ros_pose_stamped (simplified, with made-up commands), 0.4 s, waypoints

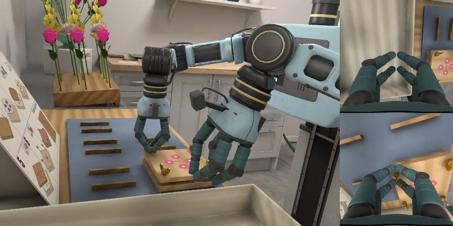R 455 -79 70, 0 0 -100, -97 22 0, 0, tips 19 -8 131, 19 6 130, -19 7 131, -19 -6 131. L 449 223 147, 31 -13 -94, -2 -99 13, 2, tips 19 9 131, 19 -9 131, -19 -9 131, -19 9 131. Base. Camera 674 623 376, -34 -90 -28, -94 33 9
right_pose: {position: {x: 0.4548, y: -0.0786, z: 0.0701}, orientation: {x: -0.623, y: 0.782, z: 0.002, w: 0.001}}
right_gripper: {position: 0.0000}
right_thumb: {thumb_x: 0.0188, thumb_y: -0.0079, thumb_z: 0.1305}
right_index: {index_x: 0.0186, index_y: 0.0055, index_z: 0.1305}
right_middle: {middle_x: -0.0186, middle_y: 0.0075, middle_z: 0.1306}
right_ring: {ring_x: -0.0186, ring_y: -0.0063, ring_z: 0.1309}
left_pose: {position: {x: 0.4487, y: 0.2231, z: 0.1466}, orientation: {x: 0.986, y: 0.001, z: 0.155, w: 0.064}}
left_gripper: {position: 0.0018}
left_thumb: {thumb_x: 0.0186, thumb_y: 0.0090, thumb_z: 0.1314}
left_index: {index_x: 0.0186, index_y: -0.0090, index_z: 0.1313}
left_middle: {middle_x: -0.0186, middle_y: -0.0092, middle_z: 0.1308}
left_ring: {ring_x: -0.0186, ring_y: 0.0093, ring_z: 0.1312}
base: {forward: 0.0000, left: 0.0000, turn_left: 0.000}

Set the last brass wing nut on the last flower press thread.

right_pose: {position: {x: 0.4547, y: -0.0781, z: 0.0697}, orientation: {x: -0.379, y: 0.925, z: 0.001, w: 0.001}}
right_thumb: {thumb_x: 0.0188, thumb_y: -0.0101, thumb_z: 0.1305}
right_index: {index_x: 0.0186, index_y: 0.0077, index_z: 0.1306}
right_middle: {middle_x: -0.0186, middle_y: 0.0097, middle_z: 0.1308}
right_ring: {ring_x: -0.0186, ring_y: -0.0084, ring_z: 0.1310}
left_pose: {position: {x: 0.4487, y: 0.2233, z: 0.1466}, orientation: {x: 0.986, y: 0.001, z: 0.155, w: 0.064}}
left_gripper: {position: 0.0012}
left_thumb: {thumb_x: 0.0186, thumb_y: 0.0089, thumb_z: 0.1314}
left_index: {index_x: 0.0186, index_y: -0.0086, index_z: 0.1313}
left_middle: {middle_x: -0.0186, middle_y: -0.0094, middle_z: 0.1309}
left_ring: {ring_x: -0.0186, ring_y: 0.0090, ring_z: 0.1312}
base: {forward: -0.0002, left: -0.0002, turn_left: 0.000}
